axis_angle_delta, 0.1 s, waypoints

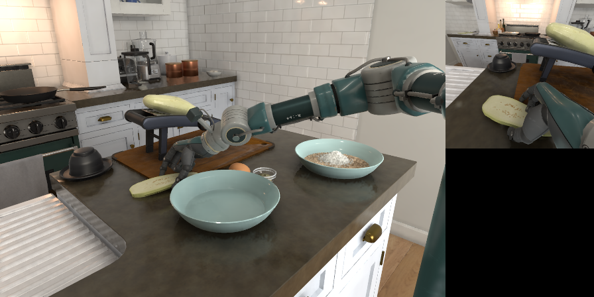R 700 -149 18, 17 55 -82, 98 -19 7, 39, tips 15 10 124, 15 84 125, 6 44 74, -10 40 66, -21 39 60. Camera 92 257 362, 67 -66 -35, -70 -71 -2

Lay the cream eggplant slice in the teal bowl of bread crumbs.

position: 0.0 0.0 0.0; gripper: 2.2; thumb: 0.1 0.9 0.0; index: 0.1 -0.9 0.0; middle: 0.0 0.0 -0.3; ring: 0.0 0.0 -0.3; little: 0.1 0.0 -0.3
